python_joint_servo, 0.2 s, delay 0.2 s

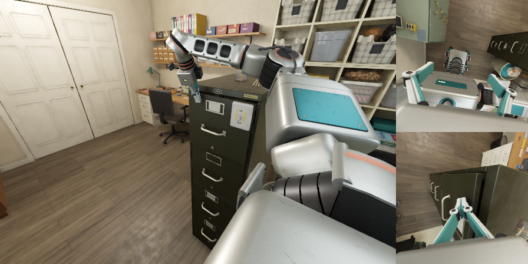R joints 139 57 -127 80 -143 127 -54, 555 -645 266, 9 -49 -87, 30 -82 49, 0. L joints 155 -6 -101 48 -102 165 169, 342 -26 515, 0 0 -100, 0 -100 0, 144. Torso joints 375. Camera 98 -71 469, 55 -69 -46, -78 -62 0
right.servo_j([2.426, 1.000, -2.218, 1.393, -2.497, 2.223, -0.937])
right.gripper.move(0.000)
left.servo_j([2.712, -0.098, -1.770, 0.842, -1.776, 2.878, 2.953])
left.gripper.move(0.144)
torso.move(0.375)

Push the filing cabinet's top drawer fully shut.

right.servo_j([2.426, 1.012, -2.227, 1.355, -2.505, 2.197, -0.969])
left.servo_j([2.712, -0.099, -1.771, 0.842, -1.776, 2.879, 2.952])
